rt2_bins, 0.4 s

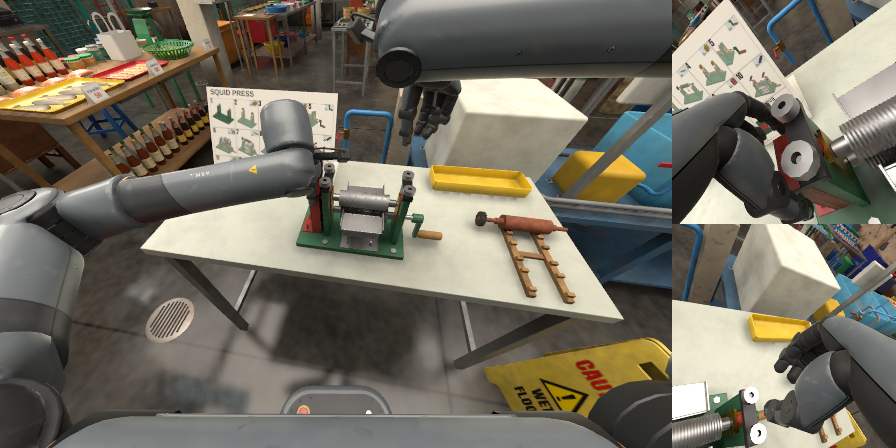R 540 -150 1104, -1 0 -100, 65 -76 0, 31, tips 17 23 124, 26 71 125, 6 71 124, -13 40 67. L 561 57 956, 0 1 -100, -100 3 0, 51, tips 17 -1 124, 28 -91 125, 6 -44 71, -13 -40 64. Base. Head 0 49. Camera 128 0 1312, 66 0 -75, 0 -100 0

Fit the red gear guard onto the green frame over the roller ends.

0 128 128 128 128 128 128 172 128 128 128 128 128 128 128 128 128 128 128 128 125 129 162 128 128 128 122 128 128 128 128 128 128 128 129 129 128 128 129 128 128 128 128 128
